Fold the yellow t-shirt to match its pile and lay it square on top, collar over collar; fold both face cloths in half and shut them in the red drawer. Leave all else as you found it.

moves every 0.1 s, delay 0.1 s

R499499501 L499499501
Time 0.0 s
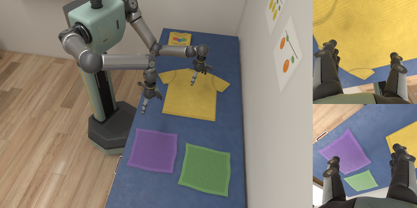C550 R494768474500600500557500582126t500425645i523574647m500574647r477574647e429670451 L574790555499600501443500418126t500576645i523426647m500426647r477426647e499762595

hold
R500501502500499499500
R501504504501498499500
R502507507502497498500
R504509511503496497500e501513497
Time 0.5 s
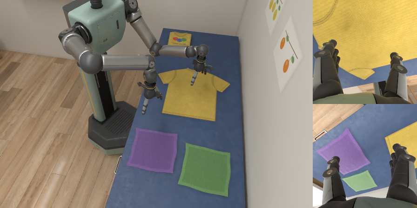C550 R495770475501600501556498583126t500425645i523574647m500574647r477574647e429671450 L574790555499600501443500418126t500576645i523426647m500426647r477426647e499762595

R505511513504494496500e502518497 L499499500
R507513515504493495500e501521496
R508515518505493494500e499523495
R508516520505493493500e498524495
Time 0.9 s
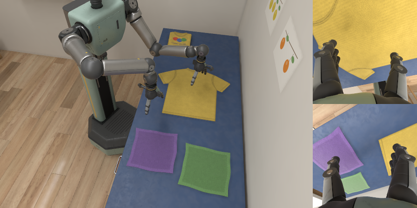C550 R498775482507599508547490588126t500425645i523574647m500574647r477574647e429678449 L574790555499600501443500418126t500576645i523426647m500426647r477426647e499761595

R509517521505493492500e497526495
R510517523506492491500e496528495
R511517524506492490500e494532496 Le501499499
R511516524506493488500e493533496
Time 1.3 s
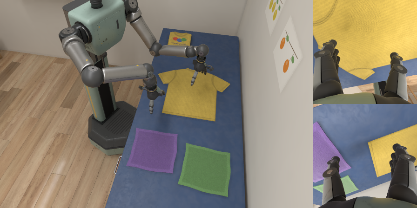C550 R503783491517597518535477591126t500425645i523574647m500574647r477574647e428689447 L574790555499600501443500418126t500576645i523426647m500426647r477426647e499761595

R510516523505494488500e490536497
R510514521505495487500e488537498
R510513519504497487500e485538499
R510513515503498486500e482539500
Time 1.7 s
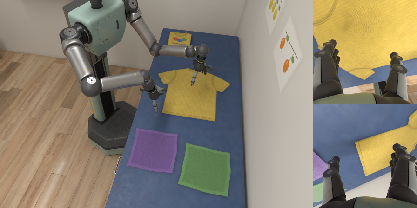C550 R508789501532590528522464591126t500425645i523574647m500574647r477574647e424703445 L574790555499600501443500418126t500576645i523426647m500426647r477426647e499761595

R509512511502500486500e480539502
R508511508501501487500e478538503
R507508505500502487500e477537505
R507506503498503487500e476536507
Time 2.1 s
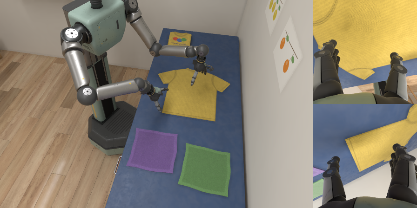C550 R513794506549582530514458590126t500425645i523574647m500574647r477574647e415720445 L574790555499600501443500418126t500576645i523426647m500426647r477426647e499762595

R508502503496504486500e477537511
R510496505494504486500e480536514
R511490508493504486500e482537518
R513482509492505486500e484537522
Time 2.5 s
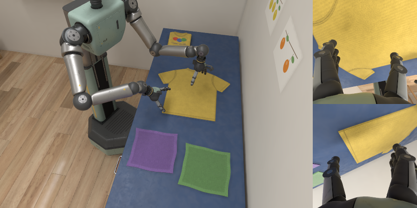C550 R517794507567571522511461591126t500425645i523574647m500574647r477574647e405736449 L574790555499600501443500418126t500576645i523426647m500426647r477426647e499762595

R513475507492507486500e486537526
R509472502491509488500e487537529
R504472496491510492500e487537533
R497474489492512495500e487535535
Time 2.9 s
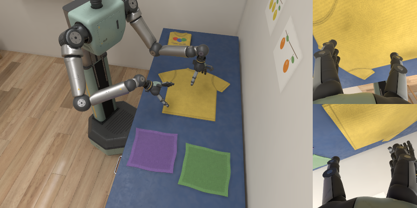C550 R522783509580559506515470594126t500425645i523574647m500574647r477574647e398752460 L574790555499600501443500418126t500576645i523426647m500426647r477426647e499761595

R489480482493514499500e485531536
R481488477495514503500e483527536
R474494473496514506500e482524536
R467501472498514509500e481521536
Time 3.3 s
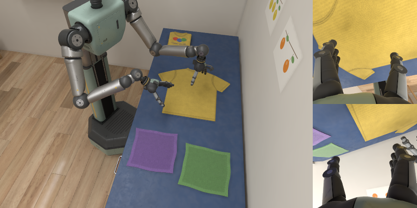C550 R517775499579559485534478592126t500425645i523574647m500574647r477574647e391766476 L574790555499600501443500418126t500576645i523426647m500426647r477426647e499761595

R461507474500513511500e481517534
R455511476501512513500
R453514480502510514500e482510528
R451516483504509515500e483508529
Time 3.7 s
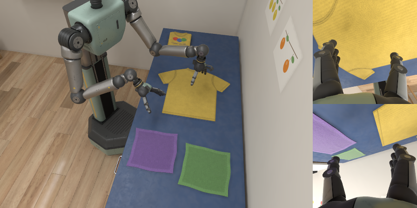C550 R499780486563572472553486583126t500425645i523574647m500574647r477574647e381774492 L574790555499600501443500418126t500576645i523426647m500426647r477426647e499761595

R451517488505508515500e484506527
R452516492506506514500e485503523
R456514495506505512500e486502520
R459513499506504511500
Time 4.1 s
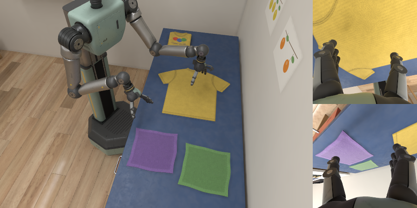C550 R478788480543586473564492576126t500425645i523574647m500574647r477574647e372777506 L574790555499600501443500418126t500576645i523426647m500426647r477426647e499761595

R463511501506503510500
R467509502505503509500
R472508503505502508500
R477506502504502506500e494499506
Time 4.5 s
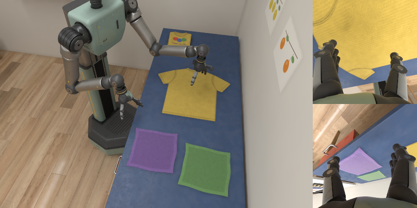C550 R462793480529593479568496573126t500425645i523574647m500574647r477574647e366777515 L574790555499600501443500418126t500576645i523426647m500426647r477426647e499761595

R483504502503502504500e495499503
R490502502e498499501
R495500501501500501500e501500501
Re502500499
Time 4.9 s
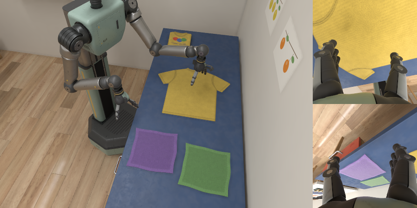C550 R456795481524595482570496572126t500425645i523574647m500574647r477574647e364777518 L574790555499600501443500418126t500576645i523426647m500426647r477426647e499761595

hold
R500500501
hold
B503500503
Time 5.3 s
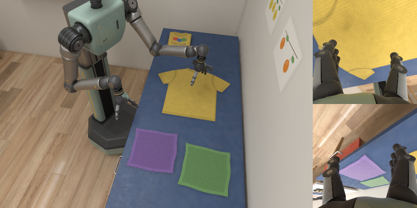C550 R456795481523596482570496572126t500425645i523574647m500574647r477574647e364777517 L574790555499600501443500418126t500576645i523426647m500426647r477426647e499761595

B511500512
B522500524
B533500535
B541500544
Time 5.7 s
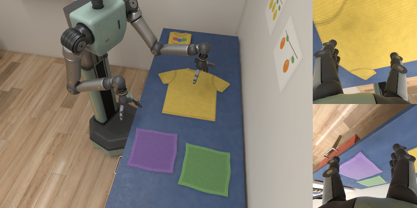C550 R465795480525596483566496575126t500425645i523574647m500574647r477574647e370777513 L580790560500600501447501415126t500576645i523426647m500426647r477426647e503761596

B547500552
B553501558
B555501560
B554501560
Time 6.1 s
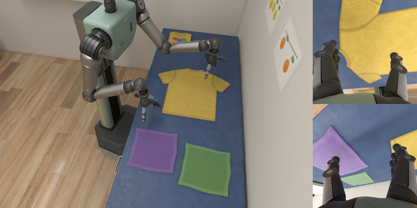C550 R499795479527596488553496585126t500425645i523574647m500574647r477574647e398777498 L600790576499600501461501408126t500576645i523426647m500426647r477426647e516761600

B553501559
B549501554
B542501545
B533500536
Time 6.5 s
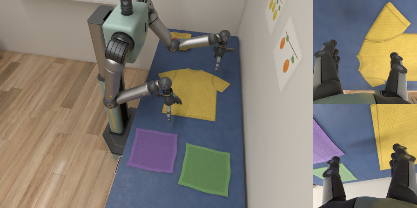C550 R535795485528596493538496593126t500425645i523574647m500574647r477574647e432777486 L617791598499600501477500403126t500576645i523426647m500426647r477426647e531761607

B524500527
B513500516
hold
hold
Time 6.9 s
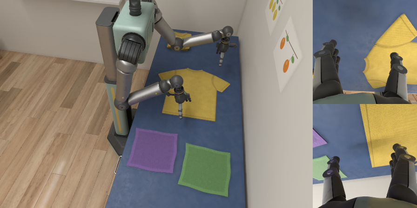C550 R548795490528596494531496595126t500425645i523574647m500574647r477574647e448777482 L622791608499600500484500401126t500576645i523426647m500426647r477426647e537762611

hold
hold
hold
hold
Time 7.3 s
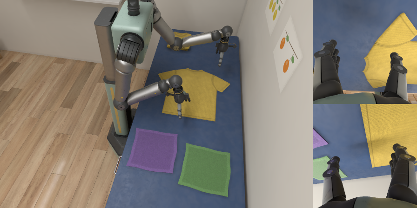C550 R547795490529596494531496595126t500425645i523574647m500574647r477574647e448777482 L622790608499600501484500401126t500576645i523426647m500426647r477426647e537761611

R499499500
hold
hold
hold
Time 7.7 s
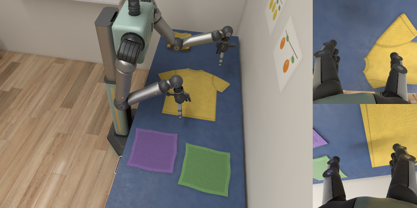C550 R547795490529596494531496595126t500425645i523574647m500574647r477574647e448777482 L622790608499600501484500401126t500576645i523426647m500426647r477426647e537761611

R502500500500502500500t500501500i500499500m500499500r500499500 L500500498500502500500t500498501i500501501m500501501r500501501
R505501500501504500500t500506502i500497501m500497501r500497501 L500501496500505500500t500494502i500503501m500503501r500503501
R507502500501506501500t500503500i500497500m500497500r500497500 L500503493500507500500t500497500i500503500m500503500r500503500
R509503500501508501500t500503501i500498500m500498500r500498500 L501503491500509500500t500497501i500502500m500502500r500502500
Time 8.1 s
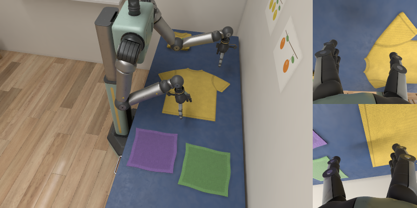C550 R549796490528596494535495593126t500427646i523572647m500572647r477572647e450777482 L622791607499600501479500402126t500573646i523428647m500428647r477428647e537761611

R512503500502510501500t500510503i500495502m500495502r500495502 L501504490500511500500t500490503i500505501m500505501r500505501
R513503500502511501500t500500499i500499499m500499499r500499499 L501505489500512499500t500500499i500501499m500501499r500501499
R513504500502511502500t500501498i500497499m500497499r500497499 L501505489500512499500t500499498i500503499m500503499r500503499
R513504500502512502500t500501498i500497499m500497499r500497499 L501505488500513500500t500500498i500502499m500502499r500502499
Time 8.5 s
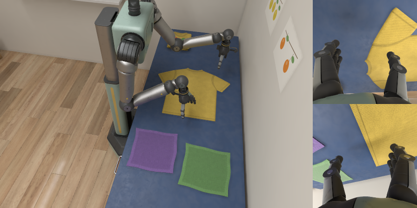C550 R554797490525597492549494587118t500432647i523568648m500568648r477568648e457778481 L623793602500600501463501407119t500568647i523432647m500432647r477432647e537761609

R513503500502511501500i500496499m500496499r500496499 L502504488500513500500i500504500m500504500r500504500
R513503500502511501500t500504500i500496500m500496500r500496500 L502505489500512500500t500496499i500505500m500505500r500505500
R513504501502511501500i500496500m500496500r500496500 L501505489500512500500i500505500m500505500r500505500
R513504500501511501500t500504499i500495500m500495500r500495500 L501504489500513500500t500496500i500504500m500504500r500504500
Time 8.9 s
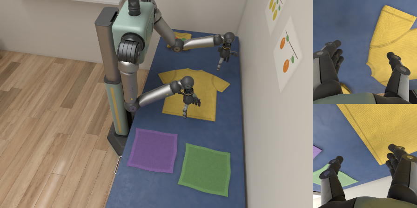C550 R561799490521597492563493577111t500435646i523563647m500563647r477563647e465778480 L625796597499600501446500416111t500566645i523437647m500437647r477437647e538760606

R513503500502511501500t500506499i500495500m500495500r500495500 L501504489499513499500t500494500i500504500m500504500r500504500
R513503500502511501500t500509500i500495500m500495500r500495500 L502504489499512499500t500491500i500504500m500504500r500504500
R513504500502511502500t500509500i500495500m500495500r500495500 L501505489500512500500t500491500i500504500m500504500r500504500
R513504500502511502500t500508500i500495500m500495500r500495500 L501505489500513500500t500492500i500506500m500506500r500506500
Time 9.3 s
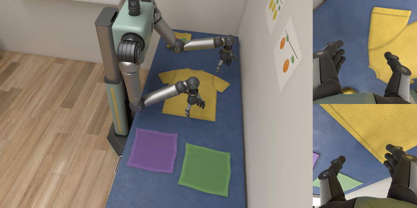C550 R567801490517598491576493565098t500442645i523557647m500557647r477557647e473778480 L626798592500600500431500427099t500559645i523442647m500442647r477442647e538760603

R513504500502511501500t500507500i500495500m500495500r500495500 L501505489500513500500t500493500
R513503500502511501500t500506500i500495500m500495500r500495500 L501505489500512500500t500494500i500505500m500505500r500505500
R513503500502512501500t500506500i500495500m500495500r500495500 L501504488500512500500t500494500i500505500m500505500r500505500
R513504500501512501500t500506500i500494500m500494500r500494500 L502505488500513499500t500494500i500506500m500506500r500506500
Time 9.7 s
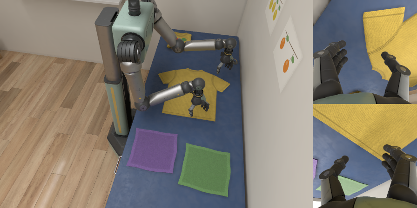C550 R573803490513599492586493551084t500449645i523551647m500551647r477551647e480777481 L627801587499600501418500442086t500551645i523448647m500448647r477448647e539759601

R513504500501511501500t500506500i500495500m500495500r500495500 L502505489500513499500t500494500
R513503500502511501500t500506500i500495500m500495500r500495500 L501505489500512500500t500494500i500506500m500506500r500506500
R513503501502511501500t500506500i500495500m500495500r500495500 L501504489500512500500t500494500i500505500m500505500r500505500
R513503500502511501500t500506500i500494500m500494500r500494500 L501504490500512500500t500494500i500506500m500506500r500506500
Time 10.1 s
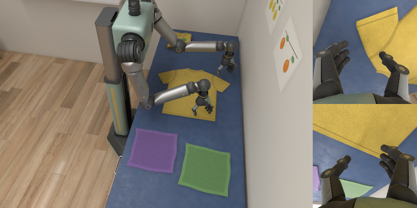C550 R579805490509599493593494535072t500456645i523545647m500545647r477545647e487776482 L628803582500600501409500459073t500545645i523454647m500454647r477454647e540757599

R513503500502511501500t500506500i500495500m500495500r500495500 L501505489499513500500t500494500i500505500m500505500r500505500
R513504500502511502500i500494500m500494500r500494500 L502505489499513500500t500497500i500506500m500506500r500506500
R513504500502511502500t500504500i500495500m500495500r500495500 L501504489500513500500t500496500i500505500m500505500r500505500
R513503500502511501500t500505500i500494500m500494500r500494500 L501504488500512499500t500495500i500505500m500505500r500505500
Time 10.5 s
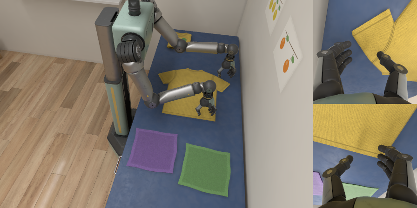C550 R585807490505600495598496519060t500461645i523539647m500539647r477539647e494774485 L629806577500600500403500477062t500540645i523460647m500460647r477460647e542756598

R513503500502511501500t500505500i500495500m500495500r500495500 L501505488500512499500i500505500m500505500r500505500
R513503500501511501500t500505500i500494500m500494500r500494500 L501505489500512500500t500495500i500505500m500505500r500505500
R513504500501511501500t500506500i500495500m500495500r500495500 L502504489500513500500t500495500i500505500m500505500r500505500
R513504501502511501500t500506500i500495500m500495500r500495500 L501504490500513500500t500494500i500505500m500505500r500505500
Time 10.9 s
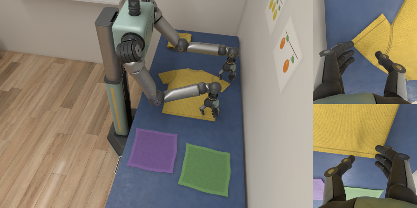C550 R591809490502600497600498502049t500466645i523533647m500533647r477533647e501771487 L630809572500600500400500496051t500535645i523466647m500466647r477466647e544753597

R512503500502510501500t500506500i500495500m500495500r500495500 L501504490500512500500t500494500i500505500m500505500r500505500
R509502500501509501500t500506500i500495500m500495500r500495500 L501504491499510500500t500494500i500505500m500505500r500505500
R507501500501507500500t500505500i500495500m500495500r500495500 L500503493499507499500t500495500i500505500m500505500r500505500
R505501500501505500500i500495500m500495500r500495500 L500501496500505499500t500498499i500502500m500502500r500502500
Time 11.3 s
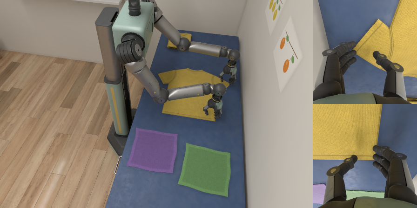C550 R597811490500600499599500487036t500473645i523527647m500527647r477527647e507768489 L632811568500600500401500513039t500529646i523472647m500472647r477472647e546750595

R502500500t500506498i500497499m500497499r500497499 L499500498500503500500t500493498i500503499m500503499r500503499
Rt500501500i500499500m500499500r500499500 Lt500498500i500502500m500502500r500502500
Ri500499500m500499500r500499500 Lt500498500
Rt500499500 Lt500495499i500503500m500503500r500503500
Lt500501500i500501500m500501500r500501500
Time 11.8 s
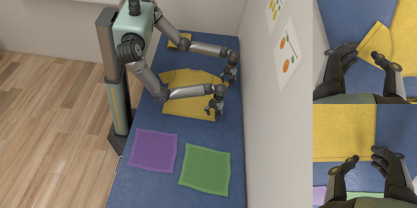C550 R598811490500600500599500484029t500476645i523523646m500523646r477523646e509767490 L632811567500600500401500517031t500524645i523475647m500475647r477475647e547750595

hold
L498498501
hold
hold
hold
